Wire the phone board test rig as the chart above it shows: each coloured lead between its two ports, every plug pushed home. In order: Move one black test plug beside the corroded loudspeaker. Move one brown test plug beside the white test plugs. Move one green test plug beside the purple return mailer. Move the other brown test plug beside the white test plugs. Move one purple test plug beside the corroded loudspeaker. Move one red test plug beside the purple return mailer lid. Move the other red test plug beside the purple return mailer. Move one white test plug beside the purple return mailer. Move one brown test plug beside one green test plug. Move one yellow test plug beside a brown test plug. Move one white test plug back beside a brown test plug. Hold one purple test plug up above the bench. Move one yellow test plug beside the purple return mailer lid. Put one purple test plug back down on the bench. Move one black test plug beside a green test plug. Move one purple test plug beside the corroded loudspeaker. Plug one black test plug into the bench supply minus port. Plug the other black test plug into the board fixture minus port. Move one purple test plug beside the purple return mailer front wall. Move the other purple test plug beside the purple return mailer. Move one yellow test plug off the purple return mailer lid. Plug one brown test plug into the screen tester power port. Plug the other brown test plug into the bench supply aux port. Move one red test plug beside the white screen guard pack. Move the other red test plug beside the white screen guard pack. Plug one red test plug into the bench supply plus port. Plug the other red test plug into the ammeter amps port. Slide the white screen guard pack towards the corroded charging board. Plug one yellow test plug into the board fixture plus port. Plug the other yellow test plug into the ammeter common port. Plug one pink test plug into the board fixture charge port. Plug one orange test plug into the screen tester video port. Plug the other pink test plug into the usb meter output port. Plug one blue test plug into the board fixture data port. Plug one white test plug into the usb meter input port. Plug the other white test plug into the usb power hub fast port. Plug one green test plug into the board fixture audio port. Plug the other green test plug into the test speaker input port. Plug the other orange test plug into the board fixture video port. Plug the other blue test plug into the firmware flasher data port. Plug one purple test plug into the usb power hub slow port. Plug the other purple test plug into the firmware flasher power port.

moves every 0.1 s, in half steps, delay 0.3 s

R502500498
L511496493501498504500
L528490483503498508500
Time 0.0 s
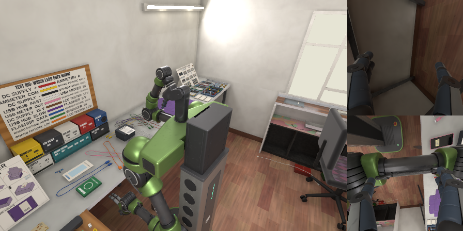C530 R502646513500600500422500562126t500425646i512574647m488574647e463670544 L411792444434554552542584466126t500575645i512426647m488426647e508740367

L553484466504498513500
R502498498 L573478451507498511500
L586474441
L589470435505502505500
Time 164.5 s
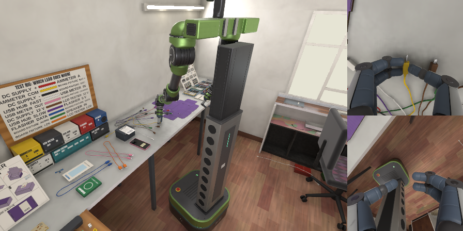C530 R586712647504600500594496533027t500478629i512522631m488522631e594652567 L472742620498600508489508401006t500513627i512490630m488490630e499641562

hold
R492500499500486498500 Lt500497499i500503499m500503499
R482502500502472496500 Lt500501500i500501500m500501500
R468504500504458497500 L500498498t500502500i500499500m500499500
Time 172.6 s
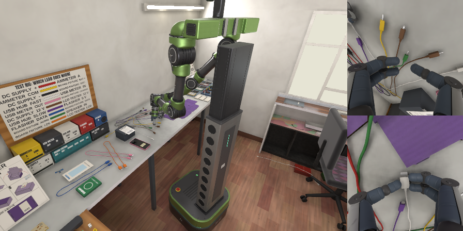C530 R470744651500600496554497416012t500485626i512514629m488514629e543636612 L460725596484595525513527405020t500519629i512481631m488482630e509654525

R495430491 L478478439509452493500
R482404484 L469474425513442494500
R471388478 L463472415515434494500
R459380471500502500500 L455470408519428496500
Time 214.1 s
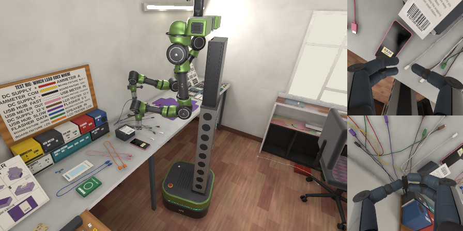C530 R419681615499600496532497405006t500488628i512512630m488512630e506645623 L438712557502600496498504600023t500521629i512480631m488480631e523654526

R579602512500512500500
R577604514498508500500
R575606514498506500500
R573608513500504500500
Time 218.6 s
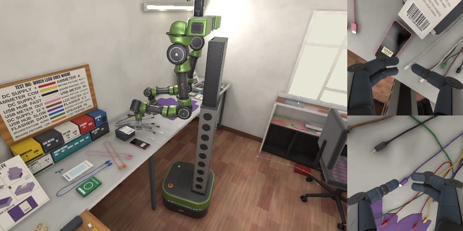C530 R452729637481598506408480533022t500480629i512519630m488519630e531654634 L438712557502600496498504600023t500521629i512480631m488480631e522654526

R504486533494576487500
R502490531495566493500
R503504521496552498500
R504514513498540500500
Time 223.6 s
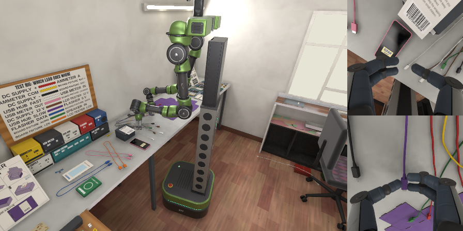C530 R450733645500600508461493592008t500485628i512511630m488510631e524652638 L438712557502600496498504600023t500521629i512480631m488480631e523654526

R443384487514496514500t500506497
R437386490518496520500i500494497m500494497
R430390495519496525500t500504498i500496498m500496498
R423392502520494529500
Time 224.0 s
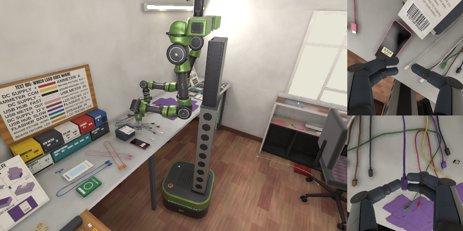C530 R441714642495599514460485590008t500486628i512511630m488510630e523652637 L438712557502600496498504600023t500521629i512480631m488480631e523654526

R420396510522490531500
R419400522524484531500
R415404531526478530500
R415410546527474528500
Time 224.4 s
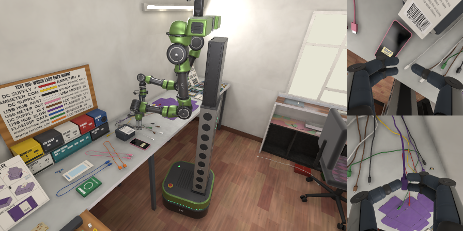C530 R429696642481595524460470587008t500486627i512511630m488510630e518651636 L438712557502600496498504600023t500521629i512480631m488480631e523654526

R418418556529468524500
R428438573528466518500
R442460587527466510500
R467494601522466499500
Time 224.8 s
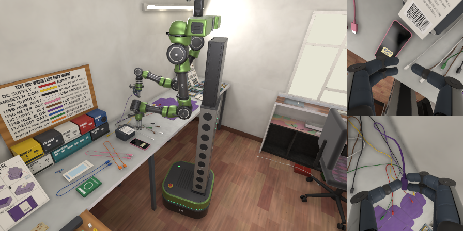C530 R414680647462586533457452576008t500486627i512511630m488510630e512648635 L438712557502600496498504600023t500521629i512480631m488480631e523654526

R490524606519468490500
R513554604512472485500
R530574599506478483500
R541586592502482482500
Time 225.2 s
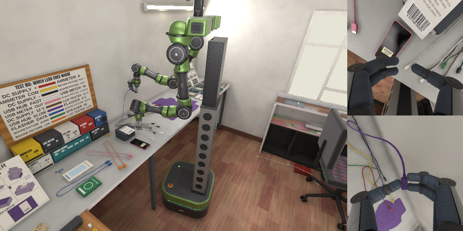C530 R405675662452580537446440559008t500486627i512511630m488510630e505645638 L438712557502600496498504600023t500521629i512480631m488480631e523654526

R546592585500486484500
R547596577498490488500t500505498i500495498
R547600571497494492500t500506497m500495498
R546604566497498494500i500494497
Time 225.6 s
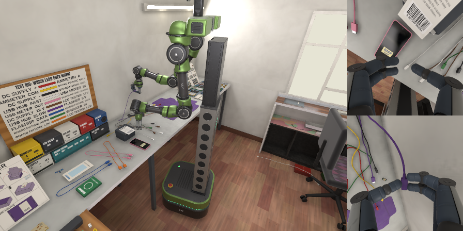C530 R409687678455583534433444549008t500486627i512511630m488510630e505644644 L438712557502600496498504600023t500521629i512480631m488480631e523654526

R546606562
R545606556498500498500t500506497m500494497
R546604550498500498500
R541598546
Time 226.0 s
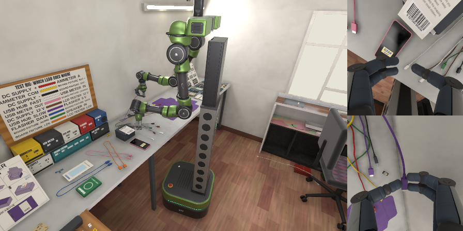C530 R416704689458586531429448547007t500486627i512511630m488510631e507645648 L438712557502600496498504600023t500521629i512480631m488480631e523654526

R537590541498502498500
R532582536
R528578532498500498500
R529574526498500498500
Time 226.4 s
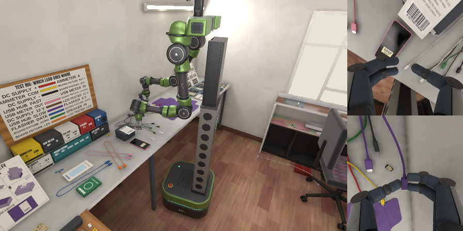C530 R423721698459586530428450548007t500486627i512511630m488510631e509645651 L438712557502600496498504600023t500521629i512480631m488480631e523654526

R525566521498500498500
R521558513
R511544509
R506528503
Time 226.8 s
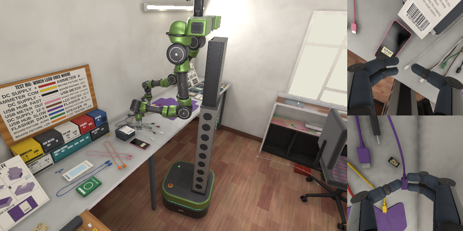C530 R427734703460587529428451549007t500486627i512511630m488510631e506643655 L438712557502600496498504600023t500521629i512480631m488480631e523654526

hold
Rt500504498i500496498m500496498
R502498498t500503499m500495498
hold
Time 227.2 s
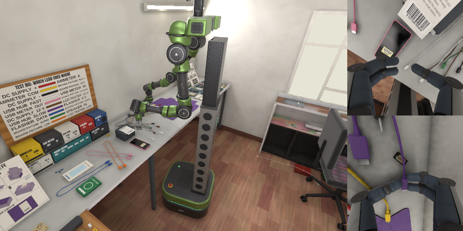C530 R429741705461587529427452549007t500486627i512511630m488510631e502640659 L438712557502600496498504600023t500521629i512480631m488480631e523654526

hold
hold
hold
Ri500497498m500497497
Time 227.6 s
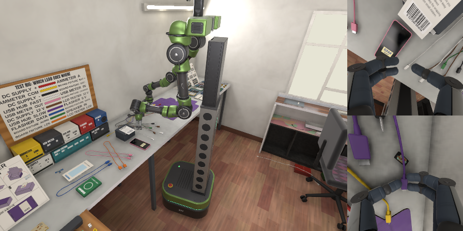C530 R429741705461587529427452549008t500485628i512511630m488510631e502639659 L438712557502600496498504600023t500521629i512480631m488480631e523654526

Rt500499500i500501499m500502499
Rt500495501i500506500m500507499
Rt500494501i500508500m500509500
Rt500494502i500508500m500508500
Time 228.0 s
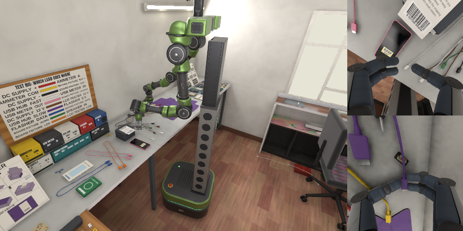C530 R429741705461588529427452549008t500485628i512511630m488510631e502639659 L438712557502600496498504600023t500521629i512480631m488480631e523654526

R502498498t500494502i500504500
Rm500502500
Rt500494502
Rt500495503
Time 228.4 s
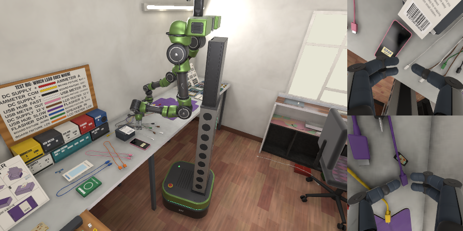C530 R429741705461587529427452549019t500482628i512519630m488519630e502639659 L438712557502600496498504600023t500521629i512480631m488480631e523654526

Rt500495503
R504492499t500495503
R504480497t500495503
R507462495498502500500
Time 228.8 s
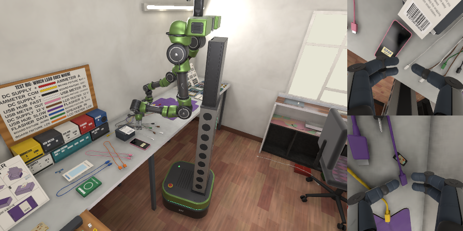C530 R429741705461587529427452549022t500480628i512520630m488520630e502639659 L438712557502600496498504600023t500521629i512480631m488480631e523654526

R511438491498504500500t500499500
R531428476494510497500t500503498
R565434452488520496500
R594450429480532495500
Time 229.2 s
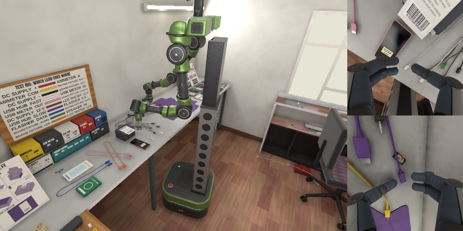C530 R429737705461588528428452550027t500476631i512520630m488520630e504641658 L438712557502600496498504600023t500521629i512480631m488480631e523654526

R614468416476538495500
R623482409472542496500t500501500
R627490407472542498500
R625492409472542500500
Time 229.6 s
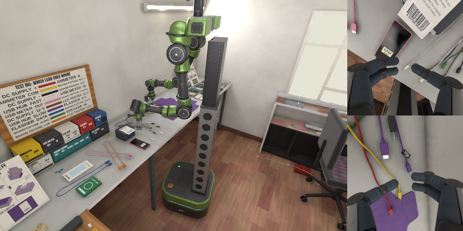C530 R439727697466590526433457561024t500479629i512520630m488520630e516648651 L438712557502600496498504600023t500521629i512480631m488480631e523654526

R616492416474540501500
R598492428477536503500
R576494443482528502500
R551496462488518502500
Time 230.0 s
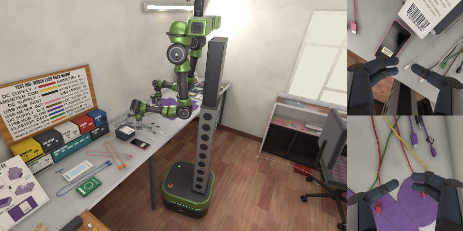C530 R459726682472594520449469580023t500479629i512520630m488520630e535654640 L438712557502600496498504600023t500521629i512480631m488480631e523654526

R527498479
hold
R504500497
hold
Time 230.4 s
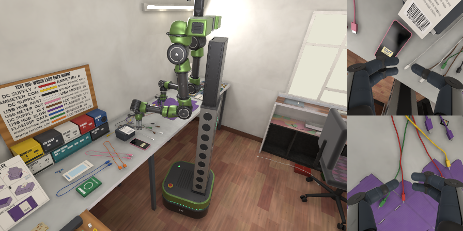C530 R471725674474595514463476590023t500479629i512520630m488520630e548655632 L438712557502600496498504600023t500521629i512480631m488480631e522654526

hold
B500499499
B502492489
B505480473
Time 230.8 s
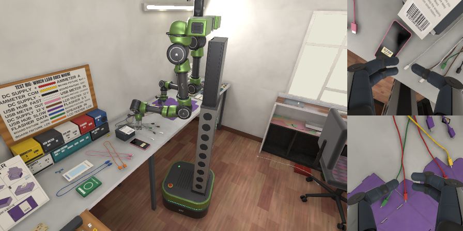C530 R472725673474595514463477590023t500479629i512520630m488520630e549655631 L438712557502600496498504600023t500521629i512480631m488480631e522654526

B507467455
B508458443
B508454439
B508457444
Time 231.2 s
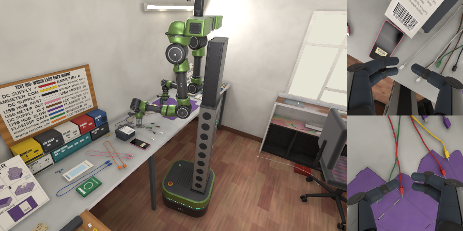C530 R477724680475595516468476592023t500479629i512520630m488520630e551655634 L438712566502600497503503600023t500521629i512480631m488480631e521654531

B507466455
B504481472
hold
hold
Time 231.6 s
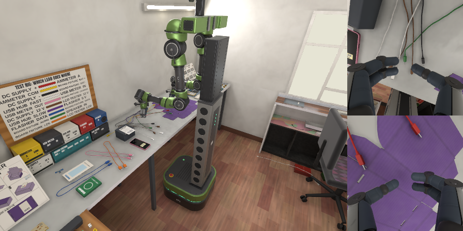C530 R500725712477596519484477596023t500479629i512520630m488520630e565655651 L443712606501600495520505598023t500521629i512480631m488480631e518654554

hold
hold
hold
hold
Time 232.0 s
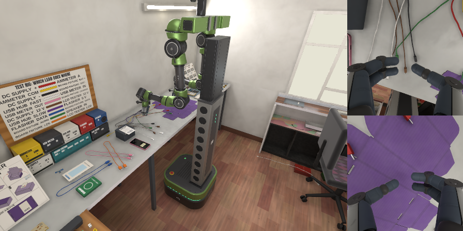C530 R505724714478595520487476596023t500479629i512520630m488520630e570655654 L444712610501600496523504597023t500521629i512480631m488480631e518654560

hold
hold
hold
hold
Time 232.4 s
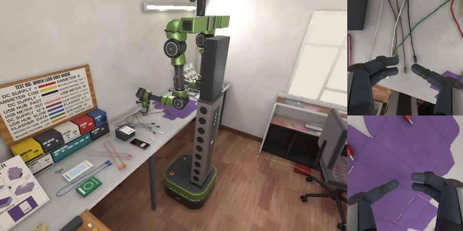C530 R505725715478596520487477596023t500479629i512520630m488520630e569655654 L444712611501600495523504597023t500521629i512480631m488480631e517654560

hold
hold
hold
L501500504500514498500t500499500i500501500m500501500
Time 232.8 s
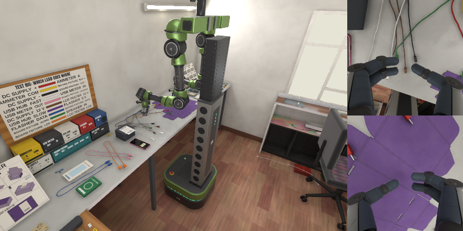C530 R505725714478595520487477596023t500479629i512520630m488520630e569655654 L444712610501600496523504597023t500521629i512480631m488480631e518654560

L499502508500530498500t500496498i500503499m500503499
L494504517500546498500t500499499i500501499m500501499
L491504525500556498500t500500501i500501500m500501500
L492506533500564500500t500501501
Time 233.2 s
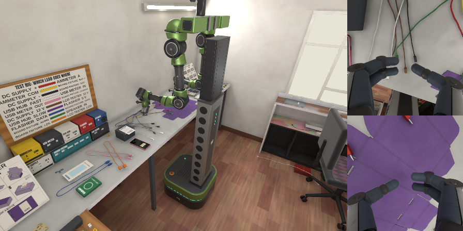C530 R505725715478595520487477596023t500479629i512520630m488520630e569655654 L444712611501600495526504596023t500520629i512481631m488480631e517654560

L491506537500572500500t500501501
L493506541499578504500
L492506543499580506500
L494508544501582510500
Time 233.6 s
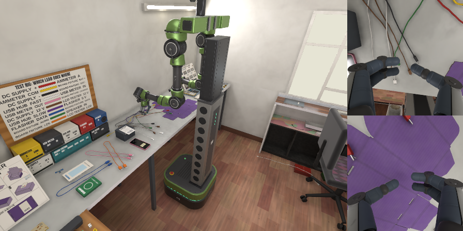C530 R505725715478595520487477596023t500479629i512520630m488520630e569655654 L442713615500600495555504584021t500519629i512482630m488482631e510655563

L494508546502582512500
L492510547504582517500
L490510549505582521500
L488512549505582525500
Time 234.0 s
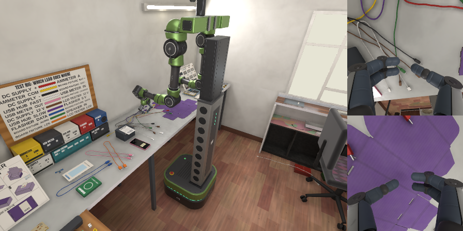C530 R505725715478595520487477596023t500479629i512520630m488520630e569655654 L441715622494600496586507551021t500519630i512482630m488482631e502655568

L488512547505584527500
L486512545503588527500
L484512542501592524500
L480510542497596522500
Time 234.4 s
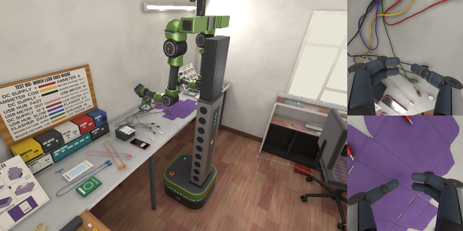C530 R505725715478595520487477596023t500479629i512520630m488520630e569655654 L438717630482598504598518508021t500519630i512482630m488482631e498654571

L480510542493598519500
L480508542488600515500
L480508542483600510500
L482506542477598505500
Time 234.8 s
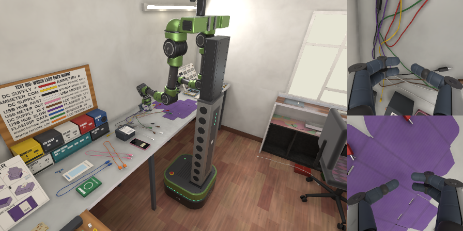C530 R505725715478595520487477596023t500479629i512520630m488520630e569655654 L435719638474595516586531459021t500519630i512482630m488482631e496654575

L485504540474596501500
L491502537470592496500
L496500534469588492500
L498502532471584492500
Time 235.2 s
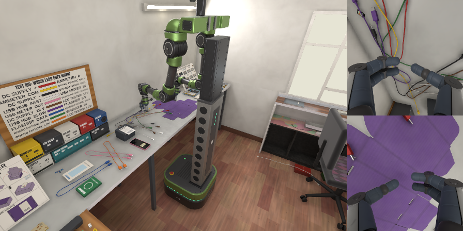C530 R505725715478595520487477596023t500479629i512520630m488520630e569655654 L432720645479596520549528417021t500519630i512482630m488482631e491653582

L495502536475584493500
L493504539480584495500
L490506543486586498500
L488508543492586499500
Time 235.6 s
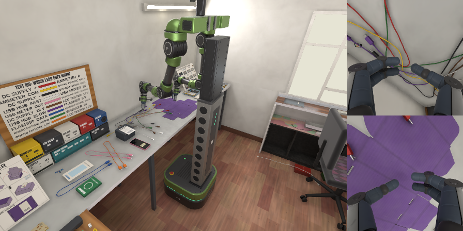C530 R505725715478595520487477596023t500479629i512520630m488520630e569655654 L431721650490599513509514401021t500519630i512482630m488482631e486649592

L486508545496588499500
L484506544500590500500
L484506544500590500500
L484508542502592500500
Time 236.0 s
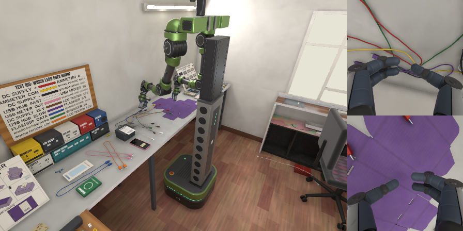C530 R505725715478595520487477596023t500479629i512520630m488520630e569655654 L429722658497600506457505410021t500519630i512482630m488482631e484646599

L486508543502592498500
L487508541504592499500
L487508541504592499500
L487508541504592501500
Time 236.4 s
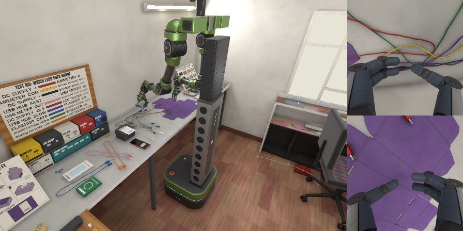C530 R505725715478595520487477596023t500479629i512520630m488520630e569655654 L426724665502600506418505443021t500519630i512482630m488482631e484646600

L487508541504592502500
L487508541503588504500
L487508541503584504500
L489508541503576504500
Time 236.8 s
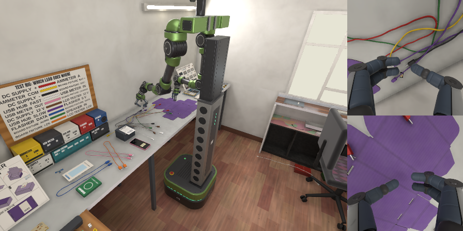C530 R505725715478595520487477596023t500479629i512520630m488520630e569655654 L424725672506600505401507491021t500519630i512482630m488482631e483646600

L491512537503566504500
L492518527504554502500
L494522517504540501500
L495518507502524500500
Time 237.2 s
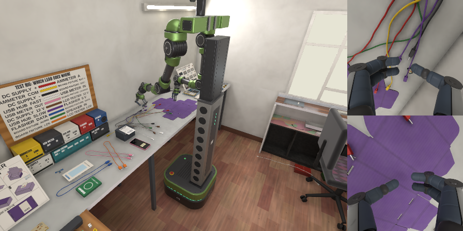C530 R505725715478595520487477596023t500479629i512520630m488520630e569655654 L422727679507600503407505537021t500519630i512482630m488482631e481644602

L498510502502512500500
hold
hold
hold
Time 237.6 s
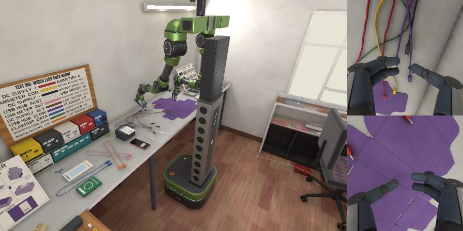C530 R505725715478595520487477596023t500479629i512520630m488520630e569655654 L421731683507600503417504556021t500519630i512482630m488482631e478642605

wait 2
L496512487500502500500
L491528477500504500500
L486544468500506500500
L486550466500506500500
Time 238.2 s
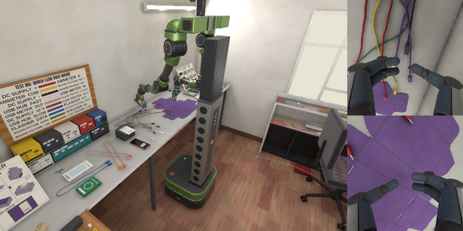C530 R505725715478595520487477596023t500479629i512520630m488520630e569655654 L421731683507600503418504557021t500519630i512482630m488482631e478642605

L491548475
L496544485
L499536494
L500528498
